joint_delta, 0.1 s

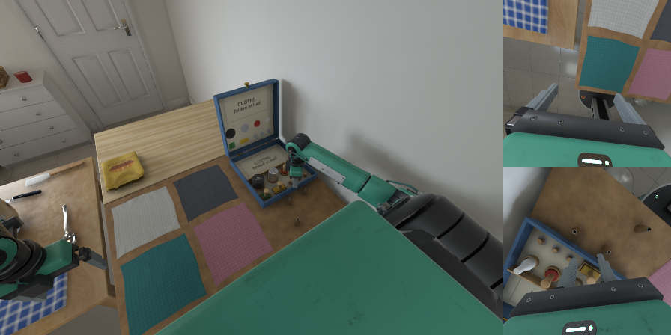R joints 8 50 -14 99 -133 99 -30, 467 -484 885, -10 -8 -99, -71 71 2, 40. L joints 35 49 -37 132 68 -114 62, 419 254 1076, 0 0 -100, 1 -100 0, 110. Torso joints 788. Base. Head -31 49. Camera 121 -41 1576, 56 -34 -75, -52 -85 0

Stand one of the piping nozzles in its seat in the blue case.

R491510514486504505549500 L499500499500499501499500
